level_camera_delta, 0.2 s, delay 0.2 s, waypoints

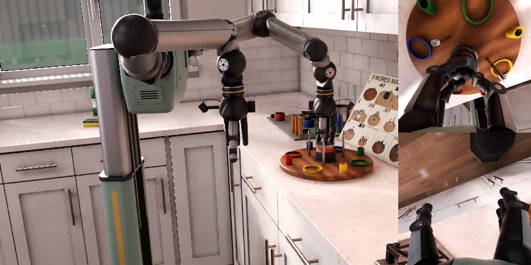R 75 381 1249, 0 100 0, 15 0 99, 126, tips 0 -75 145, 23 74 147, 0 74 147, -23 74 147. L 407 470 1593, 0 100 0, -42 0 -91, 11, tips 0 13 144, 23 -5 145, 0 -16 147, -23 -4 145. Base. Camera 573, -2 26 97, 100 7 0

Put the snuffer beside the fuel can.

R500500500500500500500t500500500i500500500m500500500r500500500 L500500500500500500511t500507500i500492500m500493500r500492500 B500500500
